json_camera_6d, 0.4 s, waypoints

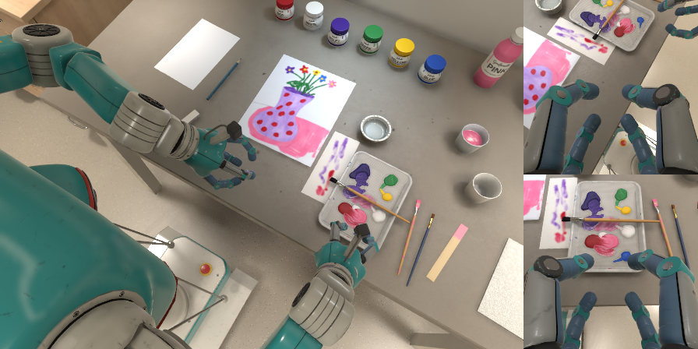R 166 132 681, 39 -27 88, 35 93 13, 50, tips 0 -32 123, 32 0 123, 0 32 123, -32 0 123. L -35 -12 666, 66 30 68, 53 46 -71, 36, tips 0 25 123, 25 0 123, 0 -25 123, -25 0 123. Camera 781, -3 -40 -92
{"right": {"position": [0.166, 0.132, 0.681], "rotation": [0.850, -0.261, -0.458, 0.353, 0.927, 0.126], "gripper": 0.050, "thumb": [0.000, -0.032, 0.123], "index": [0.032, 0.000, 0.123], "middle": [0.000, 0.032, 0.123], "ring": [-0.032, 0.000, 0.123]}, "left": {"position": [-0.035, -0.012, 0.666], "rotation": [0.530, -0.835, -0.147, 0.527, 0.460, -0.714], "gripper": 0.036, "thumb": [0.000, 0.025, 0.123], "index": [0.025, 0.000, 0.123], "middle": [0.000, -0.025, 0.123], "ring": [-0.025, 0.000, 0.123]}}

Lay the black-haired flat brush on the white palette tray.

{"done": true}
